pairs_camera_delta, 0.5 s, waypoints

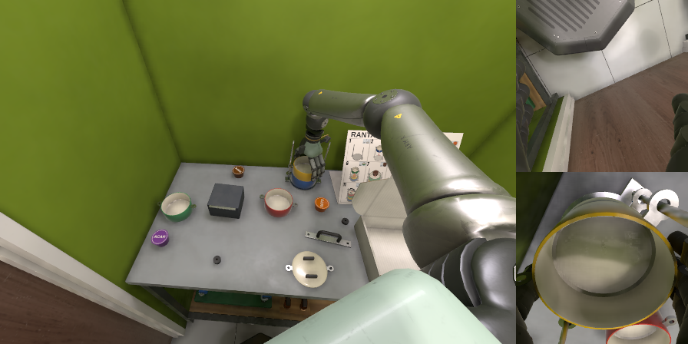R 206 -23 901, 0 70 71, 56 59 -58, 109, tips 0 -63 146, 23 64 147, 0 64 147, -23 66 147. L -225 592 523, 9 82 56, -52 52 -68, 126, tips 0 76 145, 23 -74 147, 0 -74 147, -23 -74 147. Base. Head -24 46. Camera 1542, 0 -70 -72

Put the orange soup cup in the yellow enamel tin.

R: position x=+0 y=+0 z=+0 rotation rx=+0.6 ry=+0.1 rz=+0.6 grip=+17 thumb thumb_x=+0 thumb_y=-13 thumb_z=+0 index index_x=+0 index_y=+38 index_z=-17 middle middle_x=+0 middle_y=+10 middle_z=+0 ring ring_x=+0 ring_y=+36 ring_z=-17 | L: position x=+0 y=+0 z=+0 rotation rx=+0.4 ry=+0.5 rz=+0.4 | base forward=+0 left=+0 turn_left=+0.0 | head pan=+1.0 tilt=+0.1
